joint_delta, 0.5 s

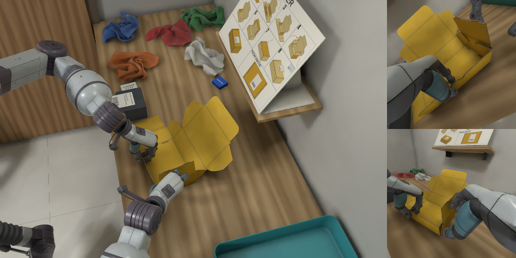R joints 59 48 -44 124 52 -50 43, 628 -38 118, -2 52 -86, 91 37 21, 64, tips 21 16 153, 30 99 154, 6 100 154. L joints 74 53 -66 130 36 -85 68, 582 150 44, -12 1 -99, -99 3 12, 0, tips 26 -46 153, 34 -65 154, 6 -61 151. Torso joints 443. Base. Camera 549 -699 1239, 16 61 -78, 96 -26 0

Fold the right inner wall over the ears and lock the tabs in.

R474434483550271405592501t500500500i500501501m500500500 L498497497486505510490500t499469487i496518492m500503498
